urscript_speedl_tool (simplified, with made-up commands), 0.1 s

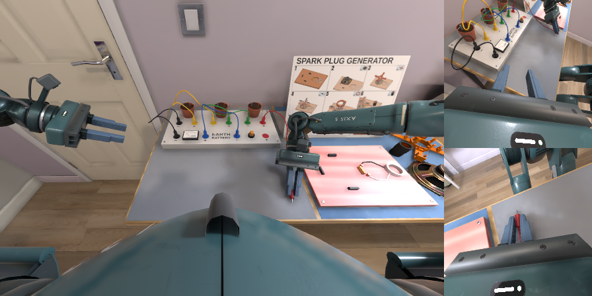R 212 422 197, -14 62 -77, -98 0 19, 10. L -278 276 298, 80 55 24, 28 1 -96, 36. Base. Head 0 49. Camera 437, 0 75 66, 100 0 0

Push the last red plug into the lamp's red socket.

right: speedl(in_tool([0.008, -0.001, -0.007, 0.00, 0.00, 0.00]), a=5)
right: rq_move(255)
left: speedl(in_tool([0.000, 0.000, 0.000, 0.00, 0.00, 0.00]), a=5)
left: rq_move(171)
set_base([0.000, 0.000, 0.00])
set_head([0.00, 0.00])
